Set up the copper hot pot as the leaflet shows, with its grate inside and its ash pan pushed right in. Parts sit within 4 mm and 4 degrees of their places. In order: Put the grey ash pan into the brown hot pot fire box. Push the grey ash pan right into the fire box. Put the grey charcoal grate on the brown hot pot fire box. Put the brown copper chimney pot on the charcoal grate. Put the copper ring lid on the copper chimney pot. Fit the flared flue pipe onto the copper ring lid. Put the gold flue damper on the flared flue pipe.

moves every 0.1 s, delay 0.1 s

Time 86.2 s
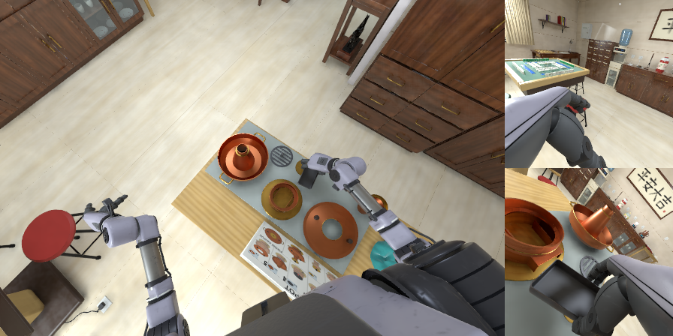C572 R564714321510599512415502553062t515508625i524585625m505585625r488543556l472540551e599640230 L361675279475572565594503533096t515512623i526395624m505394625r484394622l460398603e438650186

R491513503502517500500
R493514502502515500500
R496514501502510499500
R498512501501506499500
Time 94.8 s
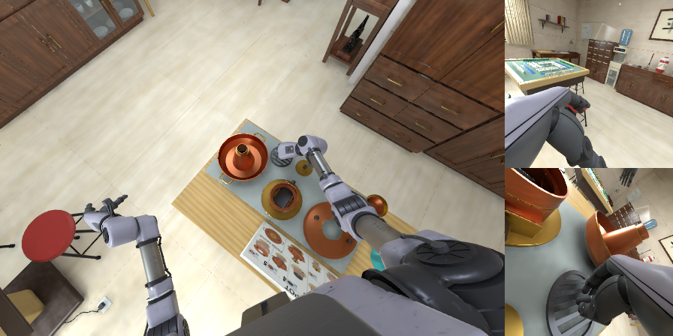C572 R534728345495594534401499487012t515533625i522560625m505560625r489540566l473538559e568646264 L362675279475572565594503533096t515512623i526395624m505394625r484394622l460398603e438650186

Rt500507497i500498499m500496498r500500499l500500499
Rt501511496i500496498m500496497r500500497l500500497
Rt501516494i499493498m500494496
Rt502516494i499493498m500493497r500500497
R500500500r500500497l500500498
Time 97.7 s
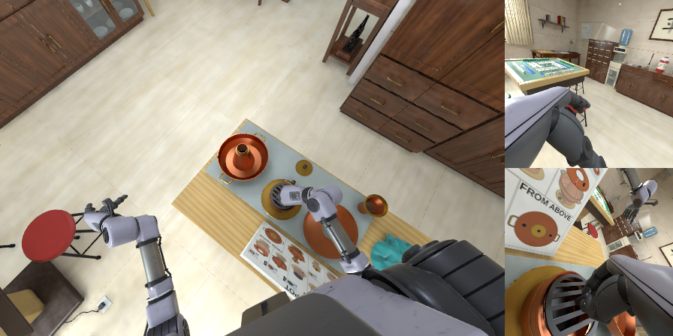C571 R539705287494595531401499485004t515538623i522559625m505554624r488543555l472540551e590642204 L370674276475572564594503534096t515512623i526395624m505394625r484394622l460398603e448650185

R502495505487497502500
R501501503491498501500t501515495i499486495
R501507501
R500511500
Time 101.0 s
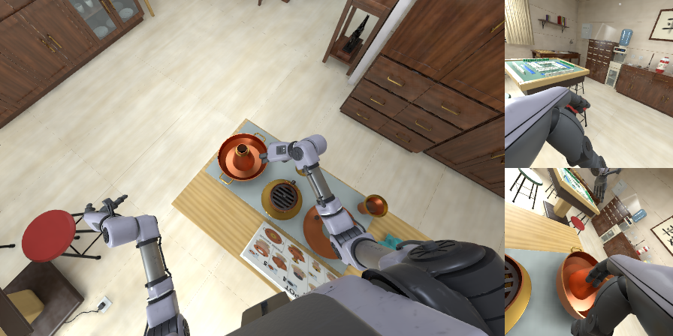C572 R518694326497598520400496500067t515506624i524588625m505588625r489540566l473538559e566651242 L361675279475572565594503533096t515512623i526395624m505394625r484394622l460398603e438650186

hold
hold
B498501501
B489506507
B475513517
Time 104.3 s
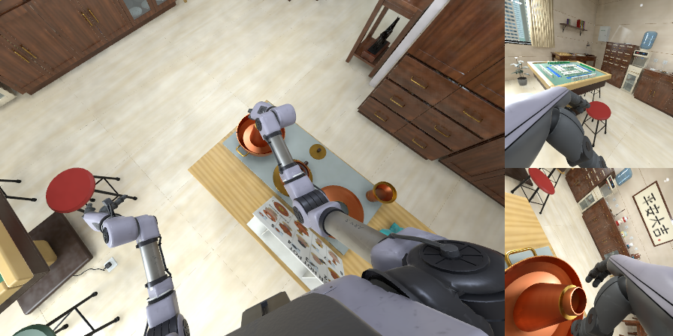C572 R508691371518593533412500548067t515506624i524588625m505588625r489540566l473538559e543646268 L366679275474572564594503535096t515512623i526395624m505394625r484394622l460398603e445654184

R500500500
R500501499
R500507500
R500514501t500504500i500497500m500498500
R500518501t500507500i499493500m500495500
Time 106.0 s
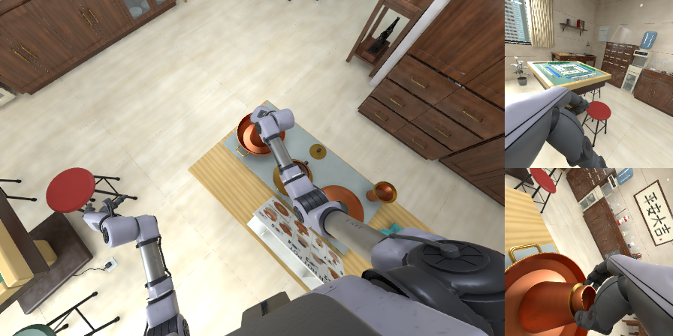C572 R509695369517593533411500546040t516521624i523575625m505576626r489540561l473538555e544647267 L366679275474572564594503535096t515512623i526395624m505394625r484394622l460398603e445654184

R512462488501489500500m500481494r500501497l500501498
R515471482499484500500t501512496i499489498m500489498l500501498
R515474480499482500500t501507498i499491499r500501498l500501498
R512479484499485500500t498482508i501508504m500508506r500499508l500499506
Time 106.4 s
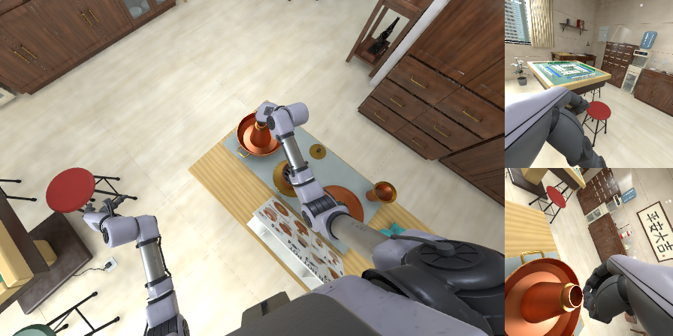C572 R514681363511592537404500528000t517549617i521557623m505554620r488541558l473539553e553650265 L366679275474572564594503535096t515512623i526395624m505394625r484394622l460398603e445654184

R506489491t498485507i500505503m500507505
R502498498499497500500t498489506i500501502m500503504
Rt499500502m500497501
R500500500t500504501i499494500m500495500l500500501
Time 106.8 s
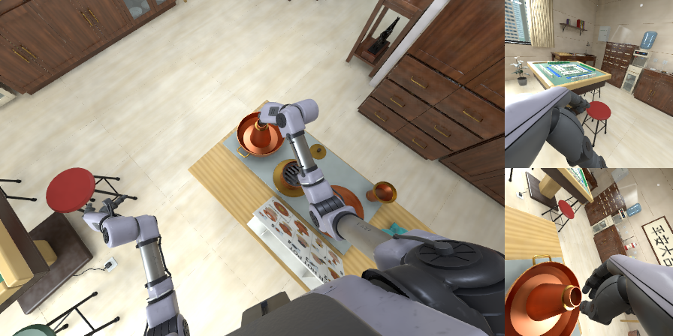C572 R516678361508592538402500520009t515536624i522560625m505559625r489540566l473538559e556650265 L366679275474572564594503535096t515512623i526395624m505394625r484394622l460398603e445654184

Rt500505500i500495500m500495500
R500500500t500501500i500499500m500499500
R499503502500501500500t500494500i500505500m500505500
R496506505500503500500t500489500i501509500m500509500
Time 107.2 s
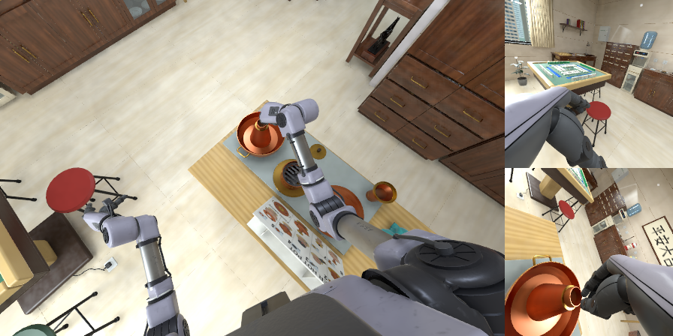C572 R516679361508592537402500521004t515538625i521557625m505557625r489540566l473538560e556650265 L366679275474572564594503535096t515512623i526395624m505394625r484394622l460398603e445654184

R492512509500506500500t500487500i501511500m500511500
R489517513500511500500t500488500i501511500m500512500
R487519515500513500500t500488500i501511500m500512500
R486520515500514500500t500488500i501511500m500512500
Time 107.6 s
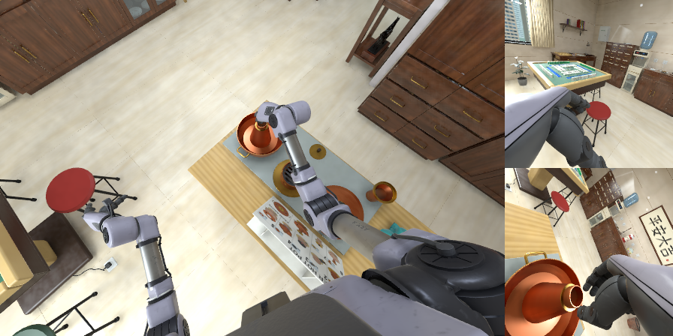C572 R513684366512593536405500532029t515525625i522569625m505569625r489540566l473538560e551649266 L366679275474572564594503535096t515512623i526395624m505394625r484394622l460398603e445654184

R488517513501511500500t500488500i501511500m500511500
R491512509501507500500t500488500i501511500m500511500
R496507505t500489500i501511500m500510500
Ri501507500
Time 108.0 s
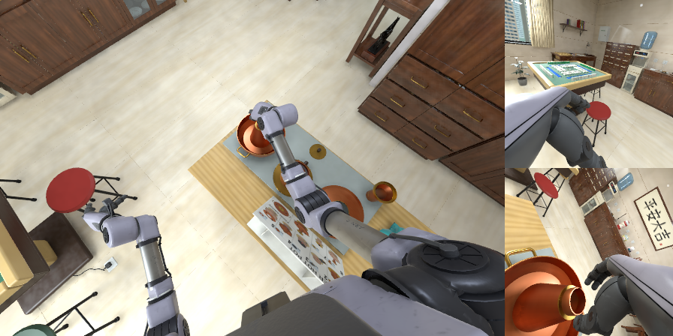C572 R508691370517593534410500545061t515509625i524585626m505585625r489540566l473538560e544647268 L366679275474572564594503535096t515512623i526395624m505394625r484394622l460398603e445654184

hold
hold
R500507500
R500514500500501500500t500501500i500499500m500498500
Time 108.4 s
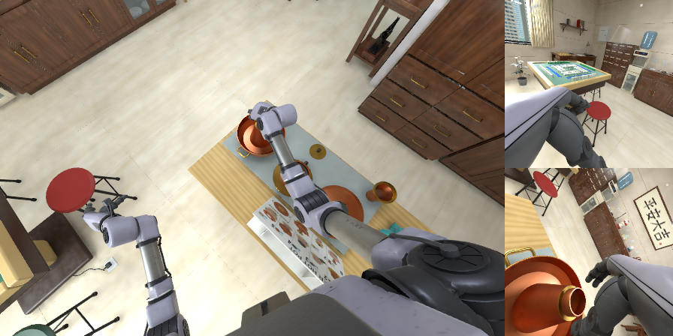C572 R508692371517593534410500544068t515505625i524588626m505588625r489540566l473538560e544647268 L366679275474572564594503535096t515512623i526395624m505394625r484394622l460398603e445654184

R500518500t500505500i500495500m500495500
R500517500t500508500i499492500m500491500
R500511500t500511500i499490500m500489500
Rt500510500i499489500m500489500
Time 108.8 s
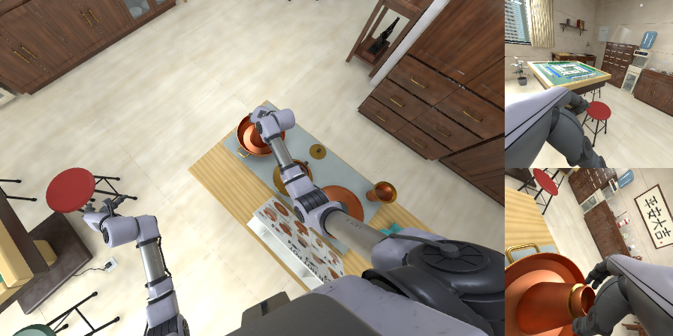C572 R508698370517593534411500545053t515512625i524581626m505580625r489540566l473538560e544647268 L366679275474572564594503535096t515512623i526395624m505394625r484394622l460398603e445654184

Rt500510500i499489500m500489500
Rt500499500i500499500m500498500
Rt501512498i500497499m500495498r500500499l500500499
Rt502526494i499491498m500489496r500500497l500500497
R500499500t503535490i499485497m500484494
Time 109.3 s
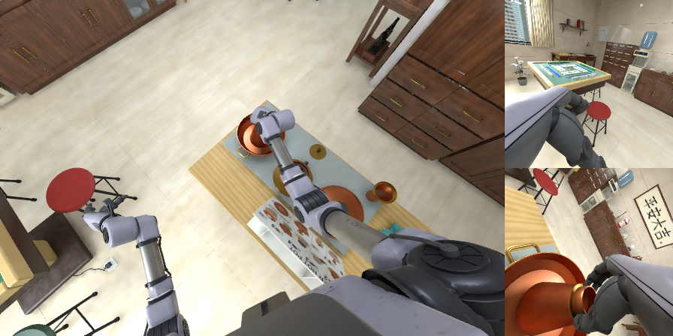C572 R508698371517593534411500545045t515516625i523576625m505576626r489540566l473538559e544647268 L366679275474572564594503535096t515512623i526395624m505394625r484394622l460398603e445654184

R500494499t503532491r500500497
R501487498500499500500t503534490i499481496m500480493r500500497l500500498
R505475494500496500500l500500498
R509463490501493500500r500500497l500500498
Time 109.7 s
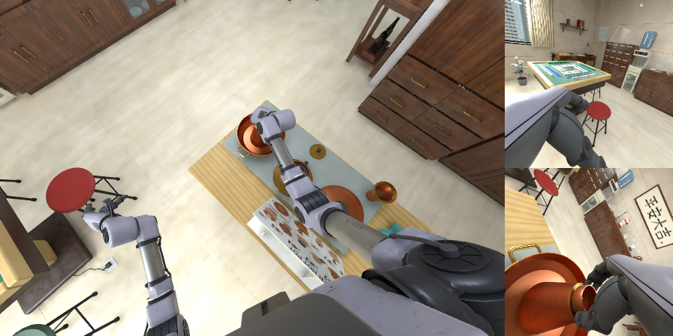C572 R509696369516593533410500544043t516518625i523576625m505575626r489540562l473538556e545647267 L366679275474572564594503535096t515512623i526395624m505394625r484394622l460398603e445654184

R513459487501488500500t500534489r500500497l500500498
R515458482501483500500
R516460481501481500500r500501498l500501498
R516463482500481500500
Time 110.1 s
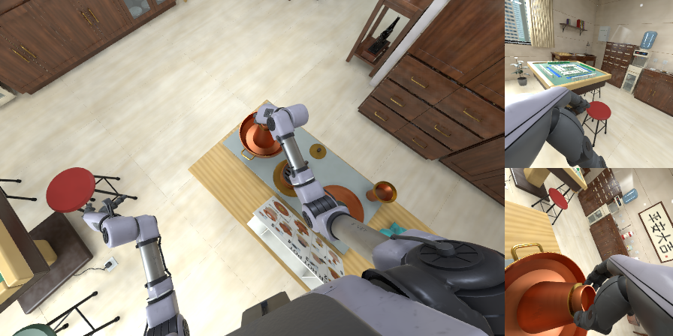C572 R514684363511593536404500529043t516518625i523576625m505575626r489540559l473538554e552650265 L366679275474572564594503535096t515512623i526395624m505394625r484394622l460398603e445654184

R516468482500480500500
R517468481500480501500r500501499l500501498
R518470480500480501500
R518472480500480500500
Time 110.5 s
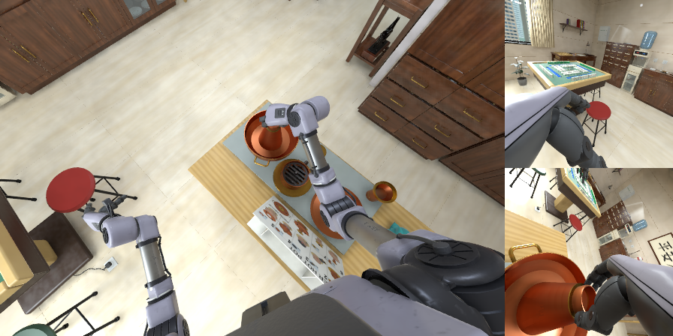C572 R521671353499593538400500498043t515517624i523576625m505575626r488541557l472539552e571649266 L366679275474572564594503535096t515512623i526395624m505394625r484394622l460398603e445654184

R518474479500480500500r500501499l500501499
R519475478500480501500
R521477477500480501500
R521480476500480500500
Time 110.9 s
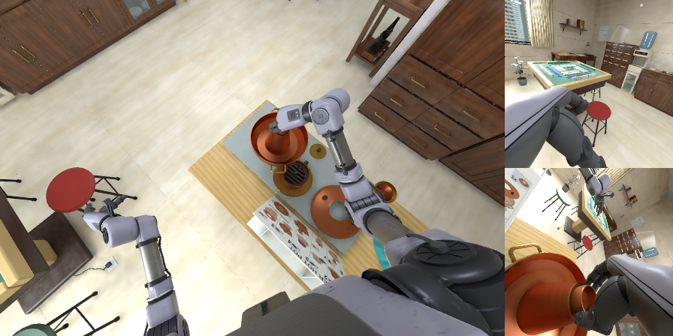C572 R528663345490593536404500473043t515517624i523576625m505575626r488542556l472540551e585646268 L366679275474572564594503535096t515512623i526395624m505394625r484394622l460398603e445654184

R521484476500480500500
R521487476500480501500
R522490475500480501500
R522494475500480500500
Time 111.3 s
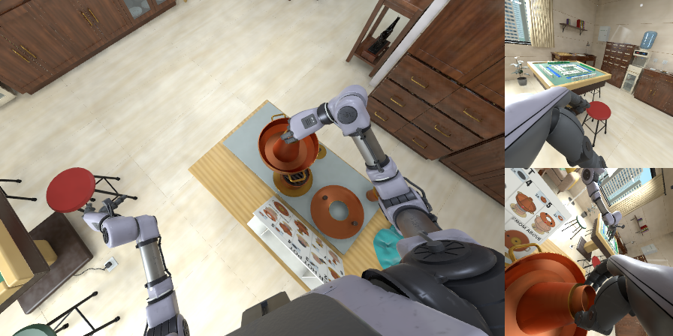C572 R538658333479593531418500443043t515517624i523575625m505575626r488542556l472540550e610632269 L366679275474572564594503535096t515512623i526395624m505394625r484394622l460398603e445654184

R520501476500481500500
R519507478500481501500
R518512480500481501500
R516516482500482500500
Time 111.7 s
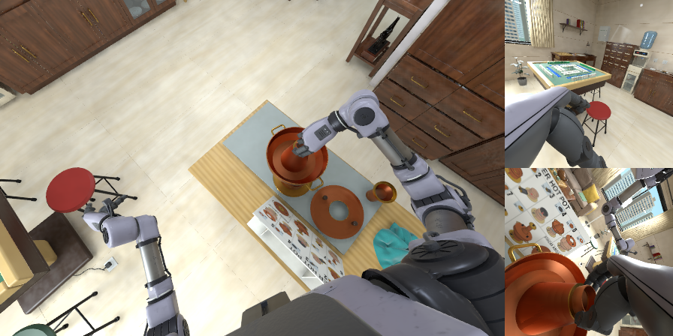C572 R546661322470592524436500423043t515517624i523576625m505575626r488542556l472540550e620625267 L366679275474572564594503535096t515512623i526395624m505394625r484394622l460398603e445654184

R512521486500486500500t500534490i499482496r500501500
R509524490500490500500
R506521494
R503512499
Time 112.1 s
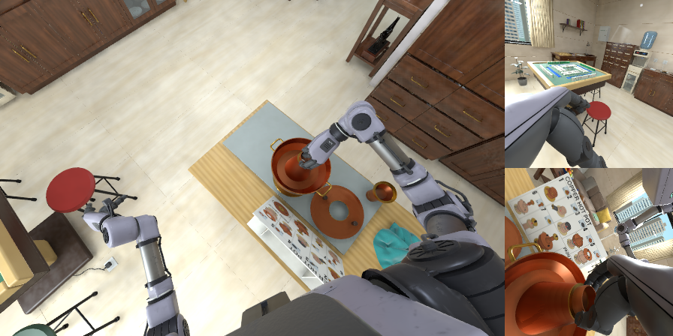C572 R550672316466592518452500412043t514517624i523575625m505575626r488543556l472540550e617630263 L366679275474572564594503535096t515512623i526395624m505394625r484394622l460398603e445654184

R501504501
hold
hold
hold
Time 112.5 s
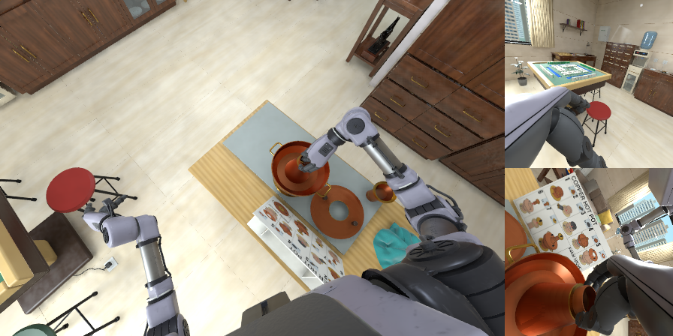C572 R551675316467592518452500412043t514517624i523575625m505575626r488543556l472540550e616631262 L366679275474572564594503535096t515512623i526395624m505394625r484394622l460398603e445654184

R501495501500500500500
hold
R502495502499500500500
R502495503498500499500
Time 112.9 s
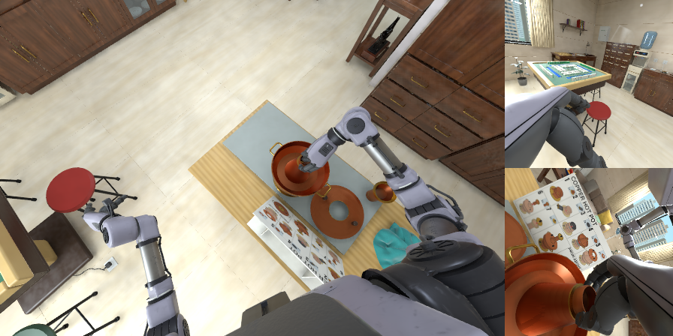C572 R551675316467593518452500412043t514517624i523575625m505575626r488543556l472540550e616631262 L366679275474572564594503535096t515512623i526395624m505394625r484394622l460398603e445654184

R501500503
R501506501
R501509500t503534489i499483496
R501508500
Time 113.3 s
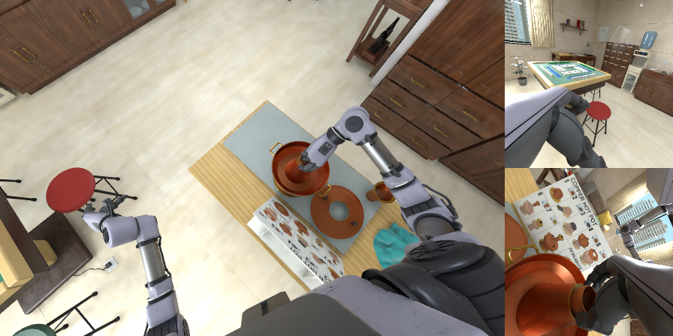C572 R551678317468593516452498412043t513517624i523575625m505575626r488543556l472540550e613634262 L366679275474572564594503535096t515512623i526395624m505394625r484394622l460398603e445654184

R500506501
R500508501t502526494i499487498m500485495
R500505501t500509499i500496500m500495499
R500500501t499500500i500501500m500501500
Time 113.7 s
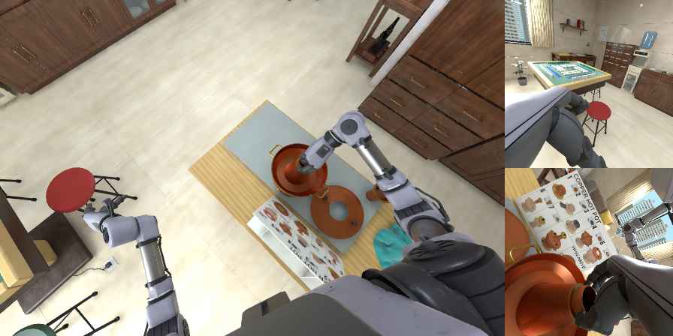C572 R551683317468593516452498412043t514517624i523575626m505575626r488543556l472540550e610636261 L366679275474572564594503535096t515512623i526395624m505394625r484394622l460398603e445654184

R501499501t499499500
hold
Rt500499500i500500499m500500499
Rt500497500i500502500m500502500
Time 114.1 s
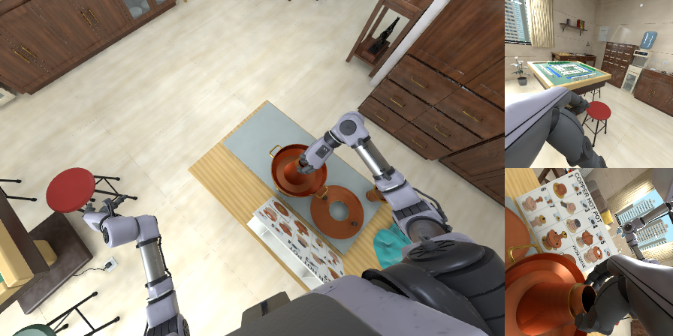C572 R551682317467593516452499412047t514515624i523578626m505578626r488543556l472540550e610636261 L366679275474572564594503535096t515512623i526395624m505394625r484394622l460398603e445654184

Rt501494500i501506500m500506500r500499503l500499503
Rt501493500i501510500m500510499r500498506l501498505
Rt501492500i501511500m500510499r500497507l501497506
Ri501506500m500506499r500498506l500498505
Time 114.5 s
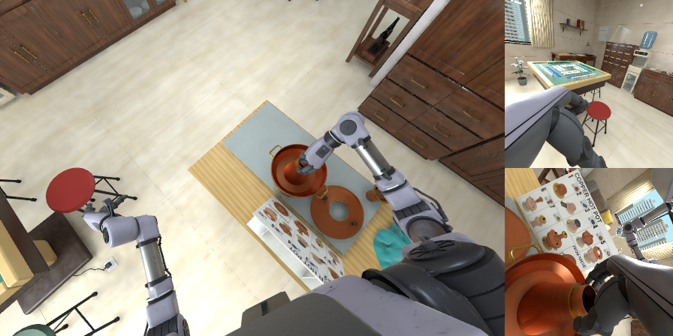C572 R551682317468593516452499412064t514508625i524587625m505587625r488541561l473538555e610636261 L366679275474572564594503535096t515512623i526395624m505394625r484394622l460398603e445654184

Ri500501500m500502500r500499504l500500504
hold
R500494500r500500502l500500502
R500486500t500501500m500499500
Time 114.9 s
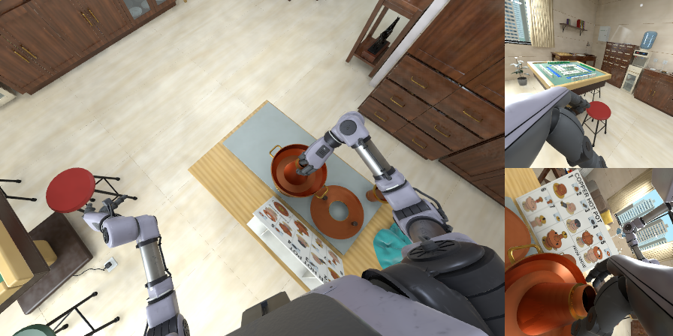C572 R551681317468593516452499412068t515505625i524589625m505589625r489540565l473538559e611636261 L366679275474572564594503535096t515512623i526395624m505394625r484394622l460398603e445654184

R500480501499502501500t500504500i500496500m500495500
R500477503497505502500t500508500i499493500m500492500
R499477510496510503500t500510500i499490500m500490500
R497479518494514504500t500511500i499489500m500490500
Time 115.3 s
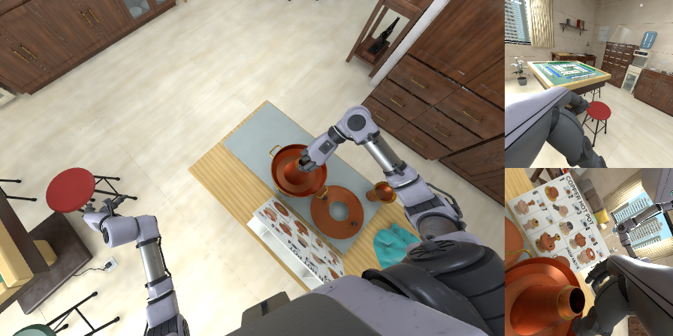C572 R551672319467593516446495416055t515512625i524582625m505582625r489540566l473537560e617629264 L366679275474572564594503535096t515512623i526395624m505394625r484394622l460398603e445654184

R496483524493516505500t501505500i500497500m500497500r500500499
R496489527494516506500t500498500i500499500m500499500r500500499
R496494524495512504500t500499500i500498500m500498500r500499500
R497497518497507502500i500499500m500499500r500500501
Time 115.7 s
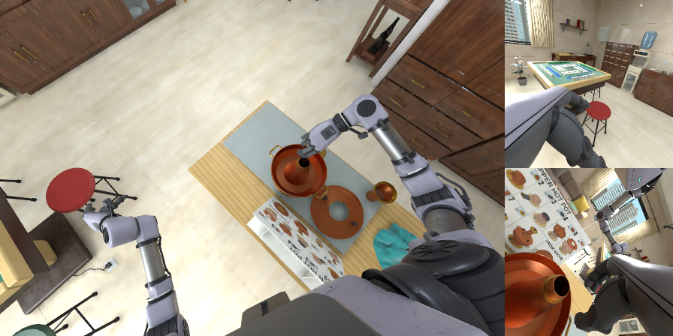C572 R549667328464592515431484430047t515516625i523578626m505577625r489540565l473537560e618626268 L366679275474572564594503535096t515512623i526395624m505394625r484394622l460398603e445654184

R497498510499504501500t501515498i499493499m500494498r500500499l500500499
R500499504t500501500i500499500m500499500r500501500l500501500
Rt500501500
Rr500500501l500500501
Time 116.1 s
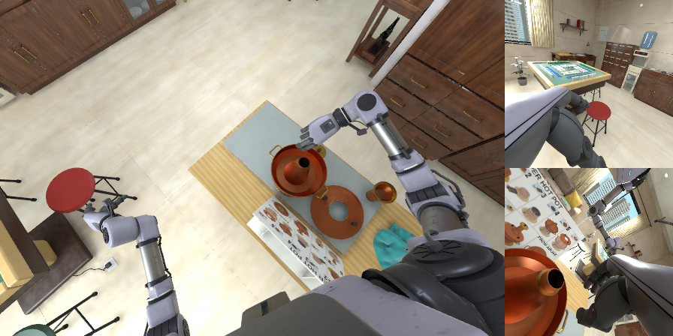C572 R549667331464592515428482433036t515522624i523573625m505574625r489540565l473538559e615627271 L366679275474572564594503535096t515512623i526395624m505394625r484394622l460398603e445654184

hold
B497500493
B491499480
B484497463
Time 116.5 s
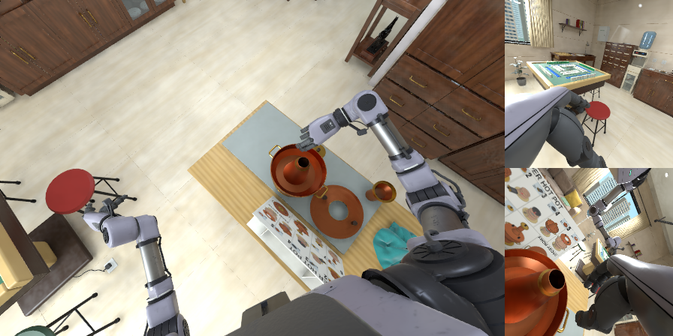C572 R551667330464592515427482435040t515519624i523575625m505575625r489540566l473538560e617627268 L368678277475572565594503533096t515512623i526395624m505394625r484394622l460398603e446654185

B477496448
B473497437
R500501499 B470497432
B470497431
